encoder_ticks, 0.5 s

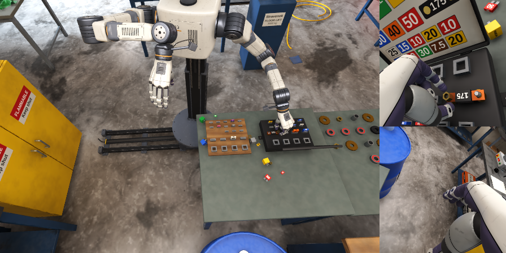R joints 113 18 -85 100 -103 94 -98, 520 19 1380, 0 0 -100, 100 0 0, 96, tips 15 -12 123, 21 106 124, 4 106 125, -13 107 122, -28 104 102. L joints -31 35 33 107 28 -60 26, 342 575 958, 0 -1 -100, -79 -61 1, 10, tips 15 -29 124, 15 -65 125, 7 -42 72, -10 -41 65, -22 -40 59. Torso joints 892. Base. Camera 1008 240 2019, -48 -14 -86, -22 98 -4
3334,2250,1086,3191,878,3112,930,96,15,-12,123,21,106,124,4,106,125,-13,107,122,-28,104,102,1699,2443,2427,3271,2371,1367,2349,10,15,-29,124,15,-65,125,7,-42,72,-10,-41,65,-22,-40,59,892,0,0,2048

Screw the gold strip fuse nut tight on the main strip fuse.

3334,2249,1086,3191,877,3112,930,96,15,-12,123,21,106,124,4,106,125,-13,107,122,-28,104,102,1941,2296,2371,3254,1940,1002,2777,10,15,-28,124,15,-64,125,6,-43,73,-10,-41,66,-22,-39,60,892,0,0,2048
